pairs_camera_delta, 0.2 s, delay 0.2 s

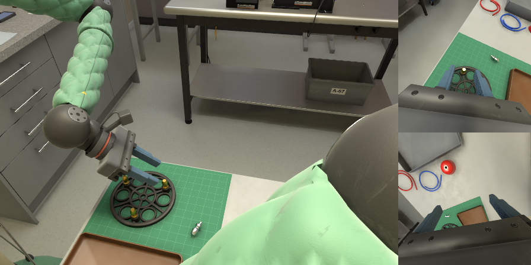R 104 183 259, 3 74 68, -41 62 -66, 110. L -106 90 657, 73 49 48, 1 69 -72, 44. Camera 1435, -3 -74 -68

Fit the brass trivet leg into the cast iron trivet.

R: position x=+0 y=+0 z=+0 rotation rx=+0.0 ry=+0.1 rz=-0.1 | L: position x=-10 y=-34 z=-32 rotation rx=+0.1 ry=+0.0 rz=-0.1
